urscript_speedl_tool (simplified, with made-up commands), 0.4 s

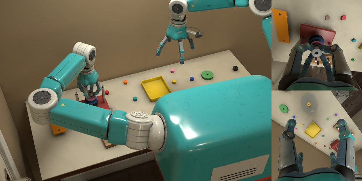R 155 925 1142, 0 100 0, -96 0 -28, 126, tips 0 -73 123, 72 0 123, 0 72 123, -72 0 123. L -194 1089 1067, 1 100 0, 22 0 98, 22, tips 0 17 122, 17 0 122, 0 -18 122, -18 0 122. Base. Camera 1230, 0 71 70, 100 0 0

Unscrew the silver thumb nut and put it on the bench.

right: speedl(in_tool([0.000, 0.000, 0.000, 0.00, 0.00, 0.00]), a=5)
right: rq_move(0)
right: set_thumb([0.000, 0.000, 0.000])
right: set_index([0.000, 0.000, 0.000])
right: set_middle([0.000, 0.000, 0.000])
right: set_ring([0.000, 0.000, 0.000])
left: speedl(in_tool([-0.001, 0.001, -0.001, -0.01, 0.00, -2.19]), a=5)
left: rq_move(240)
left: set_thumb([0.000, 0.015, 0.009])
left: set_index([0.024, 0.000, 0.014])
left: set_middle([0.000, -0.023, 0.013])
left: set_ring([-0.021, 0.000, 0.014])
set_base([0.000, 0.000, 0.000])
